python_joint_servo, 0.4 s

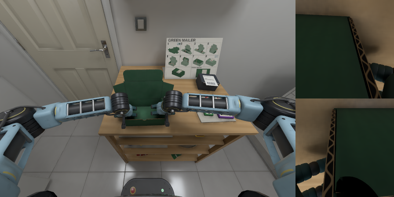R joints 80 39 -94 116 -126 74 170, 481 -78 13, 42 9 -90, -6 100 7, 22, tips 19 -20 108, 19 18 107, -19 13 105, -19 -18 107. L joints 71 41 -86 118 -131 89 171, 470 128 5, 40 10 -91, -9 99 7, 4, tips 19 9 108, 19 -12 106, -19 -13 108, -19 8 107. Torso joints 663. Base. Head 0 47. Camera 131 0 503, 68 0 -73, 0 -100 0
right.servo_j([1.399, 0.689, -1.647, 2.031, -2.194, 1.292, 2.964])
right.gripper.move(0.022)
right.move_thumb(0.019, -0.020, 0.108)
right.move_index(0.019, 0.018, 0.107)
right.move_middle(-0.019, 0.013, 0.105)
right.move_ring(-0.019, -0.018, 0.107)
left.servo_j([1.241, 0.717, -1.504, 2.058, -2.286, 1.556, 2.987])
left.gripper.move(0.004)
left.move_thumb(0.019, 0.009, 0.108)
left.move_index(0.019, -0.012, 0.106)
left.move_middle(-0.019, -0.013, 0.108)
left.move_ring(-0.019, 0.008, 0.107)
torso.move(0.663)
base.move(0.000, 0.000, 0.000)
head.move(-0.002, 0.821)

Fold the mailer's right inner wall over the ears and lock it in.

right.servo_j([1.375, 0.710, -1.649, 2.028, -2.210, 1.237, 2.949])
right.gripper.move(0.018)
right.move_thumb(0.019, -0.018, 0.107)
right.move_index(0.019, 0.016, 0.107)
right.move_middle(-0.019, 0.008, 0.106)
right.move_ring(-0.019, -0.016, 0.106)
left.servo_j([1.235, 0.716, -1.515, 2.058, -2.314, 1.549, 2.997])
left.gripper.move(0.000)
left.move_thumb(0.019, 0.003, 0.104)
left.move_index(0.019, -0.008, 0.104)
left.move_middle(-0.019, -0.004, 0.102)
left.move_ring(-0.019, -0.001, 0.098)
torso.move(0.662)
head.move(0.001, 0.820)
